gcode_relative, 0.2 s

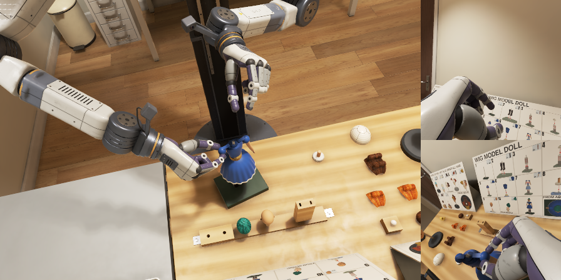R 460 -69 228, -32 81 -48, 94 23 -25, 5, tips 15 32 124, 16 59 125, 7 45 63, -10 42 56, -22 41 51. L 438 3 356, 83 -26 -50, -54 -61 -57, 14, tips 15 -26 124, 15 -68 126, 7 -44 74, -10 -40 66, -21 -39 59. Base. Camera 855 -56 861, -57 -3 -82, 16 97 -15

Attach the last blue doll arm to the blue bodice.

T1 G91 G1 X-0.1 Y0.2 Z-4.0 A0.0 B0.0 C0.0 S0.0
T2 G91 G1 X0.0 Y0.0 Z0.0 A0.0 B0.0 C0.0 S14.1
